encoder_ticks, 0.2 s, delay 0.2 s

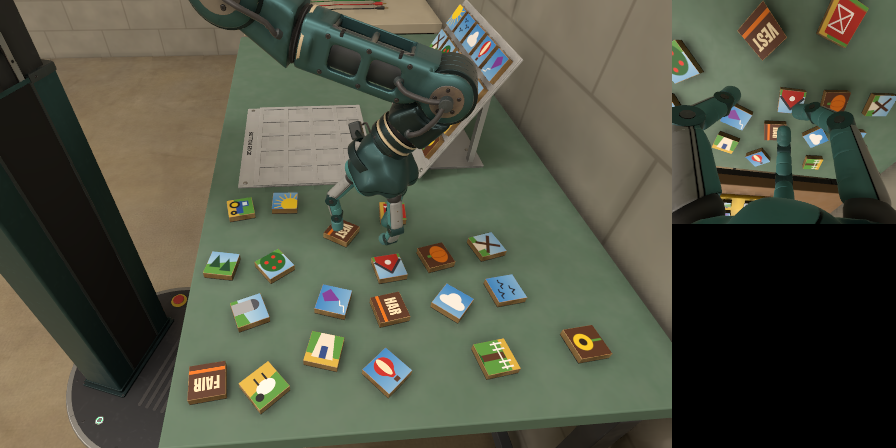R joints -2 49 27 -2 -113 -5, 545 15 915, 5 2 -100, 99 11 5, 53, tips 0 -64 153, 17 10 153, -17 10 153. Torso joints 811. Base. Camera 604 -463 1378, -19 70 -69, 96 27 1
2026,2602,2358,2025,762,1993,53,0,-64,153,17,10,153,-17,10,153,811,0,0,2048

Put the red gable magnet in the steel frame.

1977,2514,2496,1854,894,1615,52,0,-64,153,17,9,153,-17,9,153,811,0,0,2048
